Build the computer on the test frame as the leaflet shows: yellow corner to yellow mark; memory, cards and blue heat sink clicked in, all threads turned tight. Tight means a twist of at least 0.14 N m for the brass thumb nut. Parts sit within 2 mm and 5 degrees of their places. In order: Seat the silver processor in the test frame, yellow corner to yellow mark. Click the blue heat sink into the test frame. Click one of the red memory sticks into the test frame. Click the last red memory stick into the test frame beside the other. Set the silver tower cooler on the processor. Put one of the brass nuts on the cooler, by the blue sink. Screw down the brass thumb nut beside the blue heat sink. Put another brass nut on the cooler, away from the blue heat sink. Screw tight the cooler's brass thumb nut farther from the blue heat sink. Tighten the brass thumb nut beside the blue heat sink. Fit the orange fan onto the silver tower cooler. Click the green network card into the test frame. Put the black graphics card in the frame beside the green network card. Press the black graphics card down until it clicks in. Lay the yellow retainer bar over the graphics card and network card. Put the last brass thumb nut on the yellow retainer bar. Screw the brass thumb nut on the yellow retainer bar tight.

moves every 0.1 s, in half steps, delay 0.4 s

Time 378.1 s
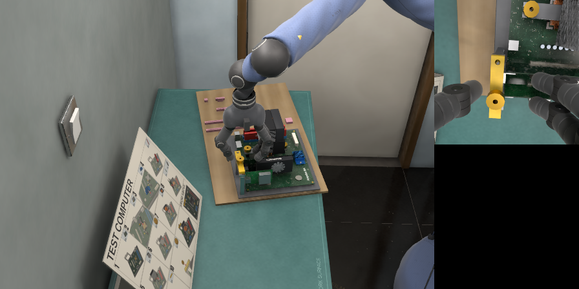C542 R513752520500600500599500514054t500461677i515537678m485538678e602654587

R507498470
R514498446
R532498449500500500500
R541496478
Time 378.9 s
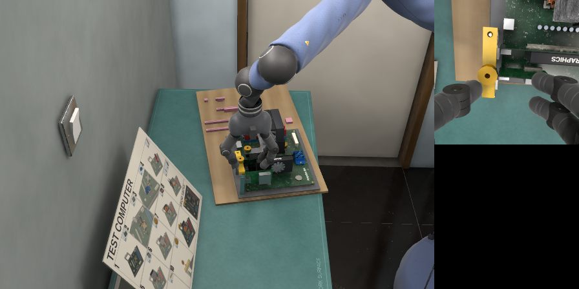C542 R518752511500600500599500514054t500461677i515537678m485538678e603653585

R499496529t500507499
R478494486t500506499
R482498450t500501500
R503500438
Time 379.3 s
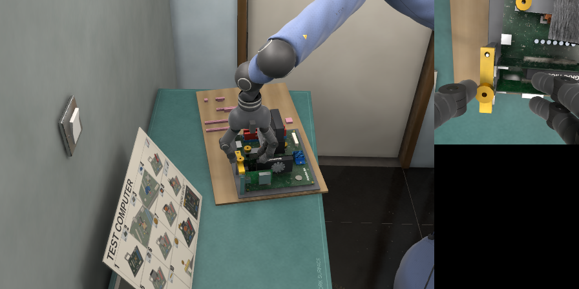C542 R516753519500600500599500514059t500456677i515537678m485538678e603653589

R530498455
R541496480
R515496513t500499500
R484498540e498504513
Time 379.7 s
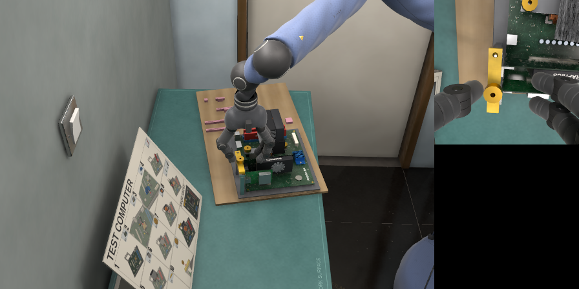C542 R514753514500600500599500514053t500462676i515537678m485538678e602655584

R486500557e499500532
R504500562t500505500e499496549
R497496528e496504512
R478494486500502500500t500507499
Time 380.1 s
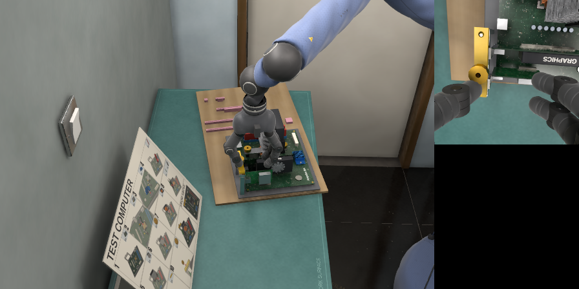C542 R518752513499600500599501515057t500459677i515537678m485538678e603653586

R482498450t500501500
R503500438
R530500455
R540496482
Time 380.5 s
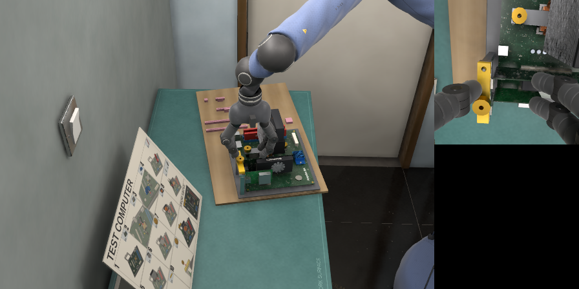C542 R515752521500600499599500514054t500461677i515537678m485538678e603653590

R515496513
R484498540
R486500557
R504500562
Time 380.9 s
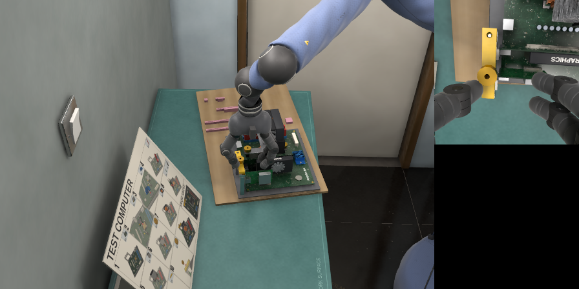C542 R518752512500600500599500513054t500461677i515537678m485538678e603653585

R498496530t500507499
R478494486t500506499
R482498450t500501499
R503502438t500499500
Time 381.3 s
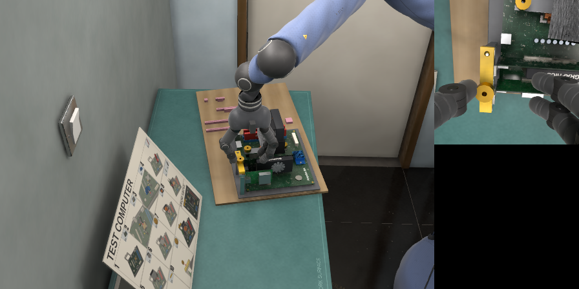C542 R517753521500600500599500514058t500457677i515537678m485538678e603653593

R530498455
R541496480
R515496513
R484498540
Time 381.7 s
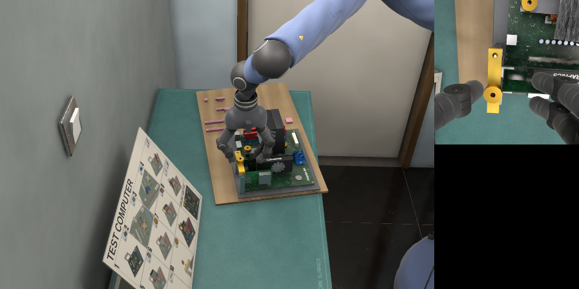C542 R514753514500600500599500513054t500462676i515537678m485538678e602655584

R486500557
R506500561t500505499e502494548
R498496530t500507499e500500510
R477494491t500507499
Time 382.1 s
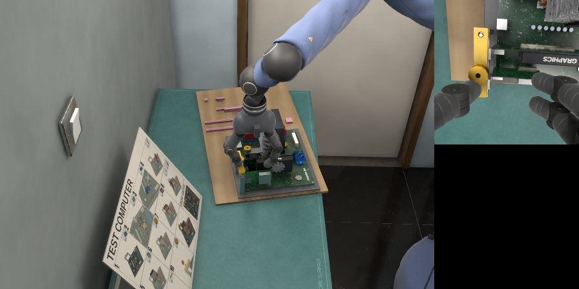C542 R517752514499600500599501514059t500456677i515537678m485538678e602654587

R475498477t500501500
hold
hold
R503496502
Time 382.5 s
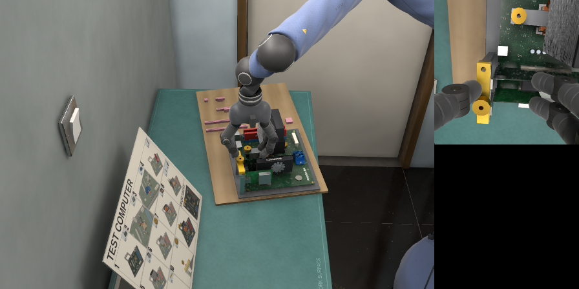C542 R515752521500600499599500513053t500462676i515537678m485538678e603653590

R504498495
R507498470
R516498447
R532498452500500500500
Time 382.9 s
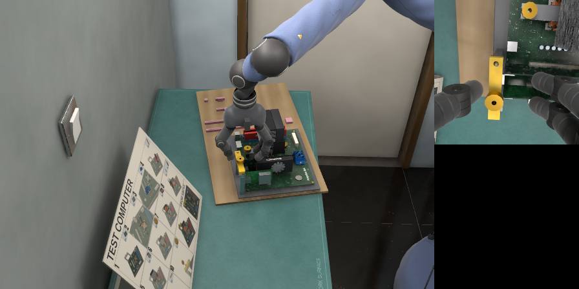C542 R513752520500600500599500513054t500462676i515537678m485538678e602654588

R541498478
R515496513
R482496542
R485500558
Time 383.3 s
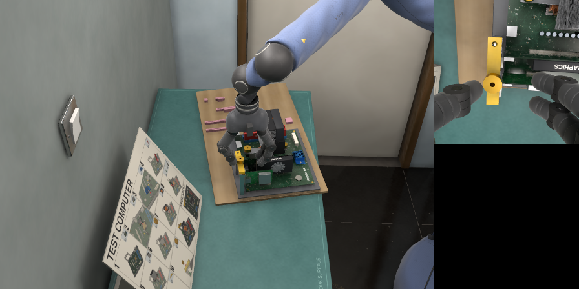C542 R516753512500600500599500513054t500462676i515537678m485538678e603654584

R504500562
R499496529t500507499
R478494486
R482500450t500501500
